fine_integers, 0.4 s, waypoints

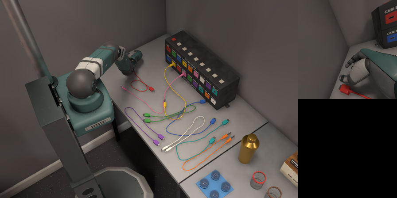R 496 569 49, 1 90 -44, 100 -1 0, 17, tips 15 24 125, 15 70 125, 6 44 74. Base. Camera -37 -884 1497, 24 57 -78, 89 -46 -6
49569,56923,4940,-15416,-15274,-9624,1726,1503,2435,12458,1531,6956,12549,623,4366,7427,0,0,0

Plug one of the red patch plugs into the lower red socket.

47781,56949,3940,-15260,-15386,-9524,1745,1517,2427,12477,1527,6970,12549,616,4368,7469,14,0,-7
